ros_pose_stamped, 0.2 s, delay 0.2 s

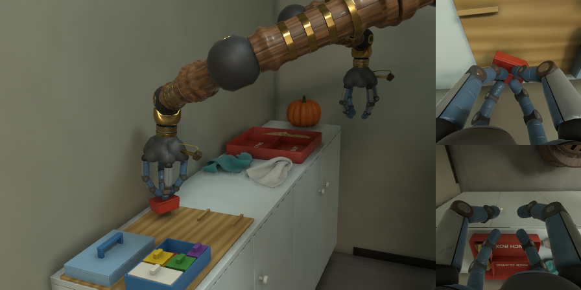R 372 -530 947, 0 0 -100, 70 71 0, 51, tips 0 -35 179, 35 0 179, 0 35 179, -35 0 179. L 795 222 851, 13 0 -99, -64 76 -8, 25, tips 0 22 178, 15 0 178, 1 -23 178, -15 0 178. Base. Camera 59 1326 1391, 43 -86 -29, -90 -44 -4
right_pose: {position: {x: 0.3721, y: -0.5300, z: 0.9471}, orientation: {x: 0.381, y: 0.925, z: -0.001, w: 0.000}}
right_gripper: {position: 0.0508}
right_thumb: {thumb_x: 0.0000, thumb_y: -0.0350, thumb_z: 0.1786}
right_index: {index_x: 0.0348, index_y: 0.0005, index_z: 0.1787}
right_middle: {middle_x: 0.0002, middle_y: 0.0354, middle_z: 0.1789}
right_ring: {ring_x: -0.0349, ring_y: -0.0001, ring_z: 0.1791}
left_pose: {position: {x: 0.7955, y: 0.2216, z: 0.8508}, orientation: {x: -0.345, y: 0.936, z: -0.019, w: 0.060}}
left_gripper: {position: 0.0250}
left_thumb: {thumb_x: 0.0000, thumb_y: 0.0218, thumb_z: 0.1775}
left_index: {index_x: 0.0145, index_y: 0.0003, index_z: 0.1776}
left_middle: {middle_x: 0.0007, middle_y: -0.0228, middle_z: 0.1778}
left_ring: {ring_x: -0.0147, ring_y: 0.0000, ring_z: 0.1781}
base: {forward: 0.0000, left: 0.0000, turn_left: 0.000}

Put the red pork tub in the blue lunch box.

right_pose: {position: {x: 0.3720, y: -0.5300, z: 0.9471}, orientation: {x: 0.381, y: 0.925, z: 0.000, w: 0.000}}
right_gripper: {position: 0.0509}
right_thumb: {thumb_x: 0.0000, thumb_y: -0.0351, thumb_z: 0.1786}
right_index: {index_x: 0.0347, index_y: 0.0005, index_z: 0.1787}
right_middle: {middle_x: 0.0002, middle_y: 0.0359, middle_z: 0.1793}
right_ring: {ring_x: -0.0348, ring_y: 0.0000, ring_z: 0.1791}
left_pose: {position: {x: 0.7819, y: 0.2372, z: 0.8584}, orientation: {x: -0.294, y: 0.954, z: -0.022, w: 0.058}}
left_gripper: {position: 0.0100}
left_thumb: {thumb_x: 0.0000, thumb_y: 0.0147, thumb_z: 0.1739}
left_index: {index_x: 0.0040, index_y: 0.0003, index_z: 0.1721}
left_middle: {middle_x: -0.0021, middle_y: -0.0108, middle_z: 0.1718}
left_ring: {ring_x: -0.0015, ring_y: 0.0000, ring_z: 0.1703}
base: {forward: -0.0001, left: 0.0000, turn_left: 0.000}
